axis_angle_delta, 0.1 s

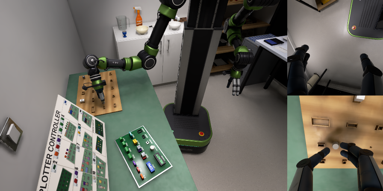R 400 -611 902, -6 -4 -100, -85 -52 7, 25, tips 0 -22 145, 12 20 146, -12 20 146. L 164 220 832, 37 0 -93, -93 0 -37, 126, tips 0 75 145, 12 -74 147, -12 -74 147. Base. Camera 1067 -228 1594, -71 -13 -69, -14 99 -4

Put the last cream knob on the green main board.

right position: 0.1 0.0 -0.6; thumb: 0.0 0.0 -0.1; index: 0.0 0.0 0.0; middle: 0.0 0.0 0.0
left position: 0.0 0.0 0.0
base: 0.0 0.0 0.0
